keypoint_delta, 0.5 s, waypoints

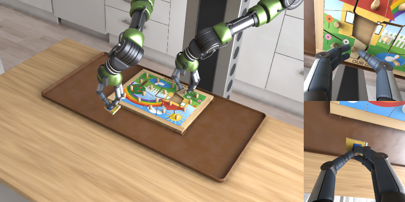R -118 888 1135, -1 100 -2, 96 0 -28, 0, tips 0 -10 146, 12 9 147, -12 6 147. L 168 912 1281, 3 100 -2, -93 3 36, 19, tips 0 19 145, 12 -18 147, -12 -18 146. Base. Camera 963, 2 61 79, 100 -4 0

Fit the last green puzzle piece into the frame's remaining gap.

R580498508507500496481496469t500503499i500497499m500498499 L499439436481496462493499473t500500500i500499500m500499500 B501500500
